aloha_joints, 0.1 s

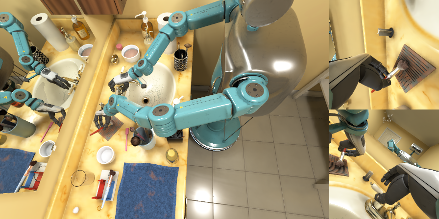R joints 87 -4 -102 57 18 -41 89, 673 114 87, 41 20 -89, 86 24 46, 38, tips 15 20 124, 21 73 126, 4 73 125. L joints 97 27 -119 59 48 -47 27, 711 336 61, 16 66 -74, -94 34 10, 8, tips 14 -35 124, 22 -57 125, 4 -58 126. Torso joints 293. Base. Camera 274 541 859, 14 -40 -91, -98 -15 -8
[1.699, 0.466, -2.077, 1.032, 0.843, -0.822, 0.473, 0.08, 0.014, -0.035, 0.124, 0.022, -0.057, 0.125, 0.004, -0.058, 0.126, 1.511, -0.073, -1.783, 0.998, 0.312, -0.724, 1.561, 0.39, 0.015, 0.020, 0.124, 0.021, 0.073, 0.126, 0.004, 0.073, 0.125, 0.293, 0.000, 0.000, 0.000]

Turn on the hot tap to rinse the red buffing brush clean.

[1.678, 0.424, -2.063, 0.948, 0.872, -0.801, 0.429, 0.00, 0.017, -0.053, 0.118, 0.020, -0.048, 0.122, 0.004, -0.051, 0.123, 1.511, -0.073, -1.783, 0.999, 0.312, -0.725, 1.561, 0.39, 0.015, 0.020, 0.124, 0.021, 0.073, 0.125, 0.004, 0.073, 0.125, 0.293, 0.000, 0.000, 0.000]
